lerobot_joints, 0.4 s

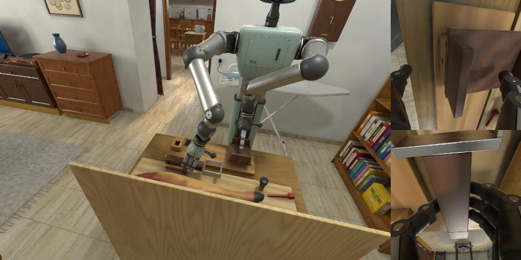R joints 90 20 -127 66 -69 3 140, 610 -293 96, -1 -31 -95, 100 -2 0, 34, tips 0 -28 145, 23 23 146, 0 24 147, -23 24 147. L joints 92 -10 -124 110 -66 -26 29, 385 -46 97, 32 0 -95, 95 1 32, 125, tips 0 73 146, 23 -100 131, 0 -70 147, -23 -102 130. Torso joints 825. Base. Camera 1213 -145 746, -79 -16 -59, -23 97 4
{"right_j1.pos": 90.1, "right_j2.pos": 19.5, "right_j3.pos": -127.5, "right_j4.pos": 66.3, "right_j5.pos": -69.3, "right_j6.pos": 2.7, "right_j7.pos": 140.0, "right_grip.pos": 27, "right_thumb_x.pos": 0.0, "right_thumb_y.pos": -28.2, "right_thumb_z.pos": 144.7, "right_index_x.pos": 23.0, "right_index_y.pos": 23.4, "right_index_z.pos": 146.3, "right_middle_x.pos": 0.0, "right_middle_y.pos": 23.6, "right_middle_z.pos": 146.6, "right_ring_x.pos": -23.0, "right_ring_y.pos": 23.6, "right_ring_z.pos": 146.5, "left_j1.pos": 91.6, "left_j2.pos": -9.7, "left_j3.pos": -124.0, "left_j4.pos": 109.5, "left_j5.pos": -65.9, "left_j6.pos": -26.1, "left_j7.pos": 29.2, "left_grip.pos": 100, "left_thumb_x.pos": 0.0, "left_thumb_y.pos": 72.7, "left_thumb_z.pos": 145.7, "left_index_x.pos": 23.0, "left_index_y.pos": -100.1, "left_index_z.pos": 131.5, "left_middle_x.pos": 0.0, "left_middle_y.pos": -70.5, "left_middle_z.pos": 146.8, "left_ring_x.pos": -23.0, "left_ring_y.pos": -101.6, "left_ring_z.pos": 129.9, "t1.pos": 825.5, "forward.pos": 0.0, "left.pos": 0.0, "turn_left.pos": 0.0}

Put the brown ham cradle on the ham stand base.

{"right_j1.pos": 97.5, "right_j2.pos": 42.8, "right_j3.pos": -122.4, "right_j4.pos": 85.7, "right_j5.pos": -62.4, "right_j6.pos": 7.8, "right_j7.pos": 133.2, "right_grip.pos": 15, "right_thumb_x.pos": 0.0, "right_thumb_y.pos": -1.6, "right_thumb_z.pos": 135.3, "right_index_x.pos": 23.0, "right_index_y.pos": 8.6, "right_index_z.pos": 141.1, "right_middle_x.pos": 0.0, "right_middle_y.pos": 8.5, "right_middle_z.pos": 142.4, "right_ring_x.pos": -23.0, "right_ring_y.pos": 8.5, "right_ring_z.pos": 142.5, "left_j1.pos": 95.5, "left_j2.pos": -8.4, "left_j3.pos": -120.3, "left_j4.pos": 113.5, "left_j5.pos": -68.9, "left_j6.pos": -23.2, "left_j7.pos": 31.6, "left_grip.pos": 77, "left_thumb_x.pos": 0.0, "left_thumb_y.pos": 58.3, "left_thumb_z.pos": 145.4, "left_index_x.pos": 23.0, "left_index_y.pos": -102.2, "left_index_z.pos": 129.6, "left_middle_x.pos": 0.0, "left_middle_y.pos": -53.8, "left_middle_z.pos": 147.0, "left_ring_x.pos": -23.0, "left_ring_y.pos": -102.3, "left_ring_z.pos": 129.5, "t1.pos": 825.7, "forward.pos": 0.0, "left.pos": 0.0, "turn_left.pos": 0.0}
